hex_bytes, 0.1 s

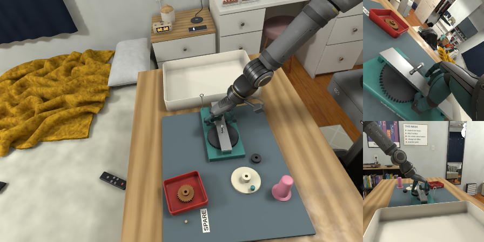R 52 582 475, -1 100 -2, -100 -1 -4, 29, tips 12 10 91, 13 69 92, 5 36 60. Base. Camera 634, -10 75 66, 99 14 0

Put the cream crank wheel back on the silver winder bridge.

80C8007647F183E814A2D800800800800800800800800800800800800
